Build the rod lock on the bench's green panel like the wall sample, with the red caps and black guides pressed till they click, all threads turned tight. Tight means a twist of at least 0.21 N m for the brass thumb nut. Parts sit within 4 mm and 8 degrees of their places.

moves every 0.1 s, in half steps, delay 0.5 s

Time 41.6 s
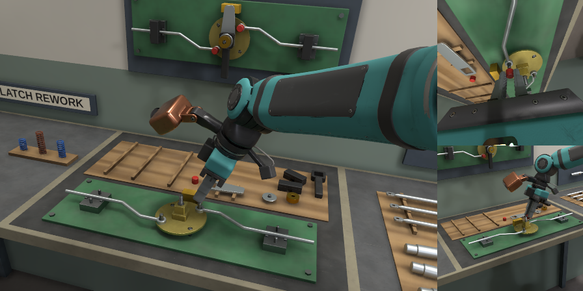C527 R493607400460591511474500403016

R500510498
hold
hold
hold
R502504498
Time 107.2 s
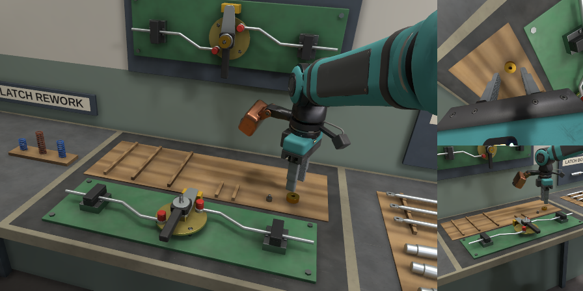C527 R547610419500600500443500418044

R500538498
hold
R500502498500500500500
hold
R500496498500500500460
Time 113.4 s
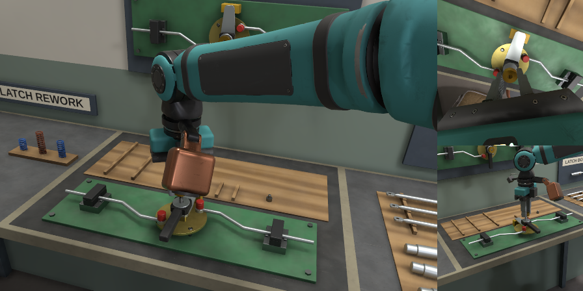C527 R484602394500600500596500526028

hold
hold
R502500498500544500500
R502500498500590500500
R502500498500628500500
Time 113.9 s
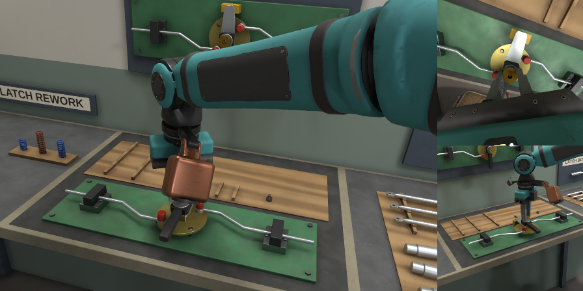C527 R484605394500600500596500526028

R502500498500636502500
R502500498500636502500
R502500498500636500500
R502500498500636500500
R502500498500638500500
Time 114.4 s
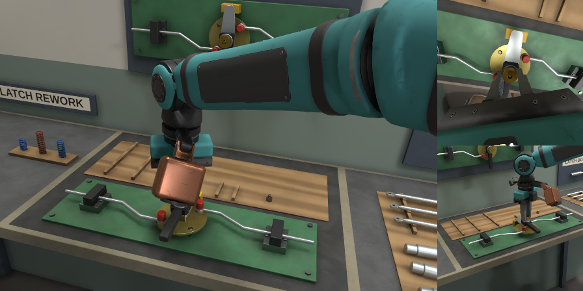C527 R484605394500600500600500506028

R502500498502638500500
R502500496500638500500
R502500496500636500500
R502500496500636500500
R502500496500636500500
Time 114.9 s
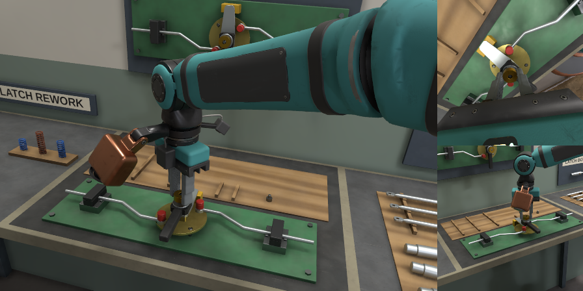C527 R484605394500600500558499419028

R502500496500638500500
R502500496500638500500
R502500496500636500500
R502500496500636500500
R502500496500636500500
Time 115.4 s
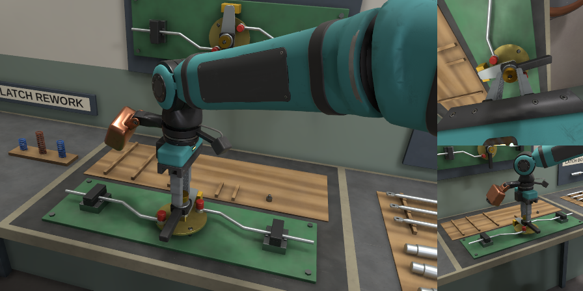C527 R484605394500600500461500408028

R502500496498638500500
R502500496498638500500
R502498496498636500500
R502498496498636500500
R502498496498636500500
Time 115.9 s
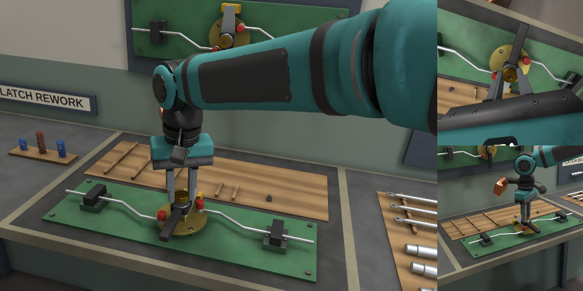C527 R484605395500600500401500484028

R500498496500638500500
R500498496500638500500
R500498496498636500500
R500498496498636502500
R500498496500628502500
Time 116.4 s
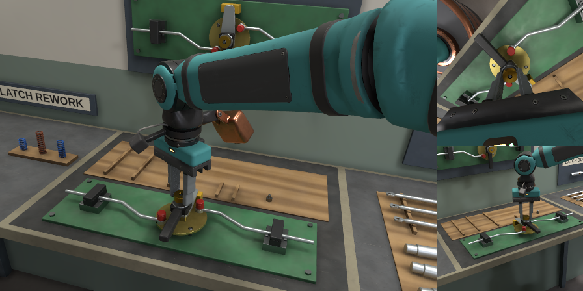C527 R484605394500600500435500576028

R500498496500590502500
R500498496500546500500
hold
hold
hold
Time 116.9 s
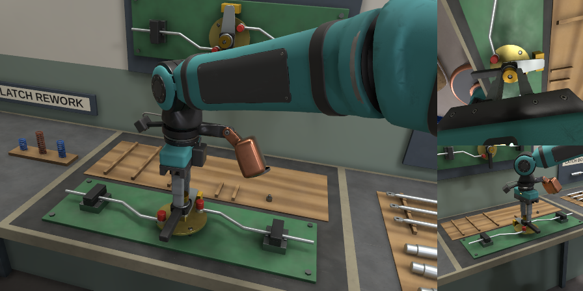C527 R484605394500600500531500595028

R502498498500500500500
hold
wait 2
R500498498500500500510
R500498498500500500508
R502498498500496500500
